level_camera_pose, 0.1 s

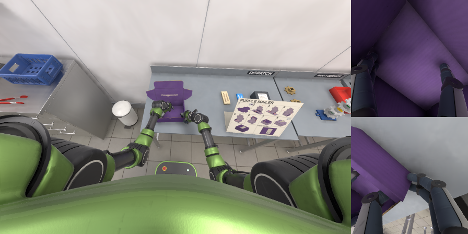R 76 881 411, -18 96 19, 70 26 -67, 5, tips 0 -19 142, 12 4 144, -12 2 143. L -78 899 485, -8 99 8, 75 1 66, 126, tips 0 75 146, 12 -74 147, -12 -74 147. Base. Camera 916, 0 90 44, 100 0 0
R519720353482596519570526433005t500500500i500500500m500500500 L481725371492599508575501566126t500500500i500500500m500500500 B500500500

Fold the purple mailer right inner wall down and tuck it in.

R518721353502598521574513434000t500510496i500486493m500490495 L481727370492599508576501565117t500497501i500500501m500510504
